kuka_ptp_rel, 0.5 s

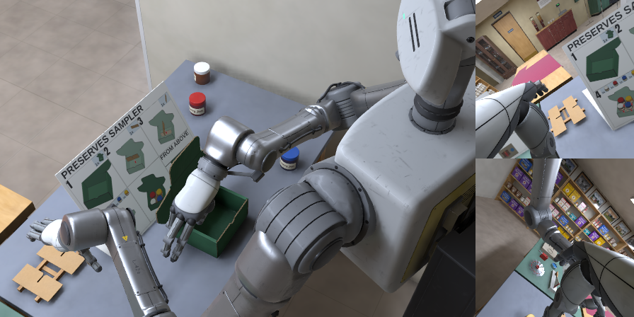R joints 47 7 -70 113 51 -57 -12, 360 265 322, 4 29 -96, -33 91 26, 104, tips 9 -10 133, 26 112 135, 7 113 135, -12 43 74. L joints 4 32 -7 102 14 -69 36, 579 451 186, 1 -5 -100, -94 -34 1, 104, tips 6 38 115, 25 -142 112, 7 -143 112, -12 -144 108. Torso joints 931. Base. Camera -226 613 1354, 50 -42 -76, -64 -77 0

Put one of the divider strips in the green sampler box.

R: PTP_REL {A1 -6.36, A2 -0.21, A3 -0.87, A4 2.45, A5 -13.56, A6 -2.68, A7 9.19}
R: GRIP(83.4)
R: SET_thumb({thumb_x 2.4, thumb_y 13.1, thumb_z 0.7})
R: SET_index({index_x -0.1, index_y -12.1, index_z 0.3})
R: SET_middle({middle_x -0.1, middle_y -11.5, middle_z -0.1})
R: SET_ring({ring_x 1.0, ring_y 0.6, ring_z -1.1})
L: PTP_REL {A1 3.00, A2 -0.23, A3 -0.47, A4 -9.67, A5 1.05, A6 6.46, A7 -2.14}
L: SET_thumb({thumb_x 0.2, thumb_y -8.2, thumb_z 8.1})
L: SET_index({index_x 0.1, index_y 9.8, index_z 9.6})
L: SET_middle({middle_x 0.0, middle_y 12.2, middle_z 10.8})
L: SET_ring({ring_x 0.0, ring_y 11.1, ring_z 10.6})
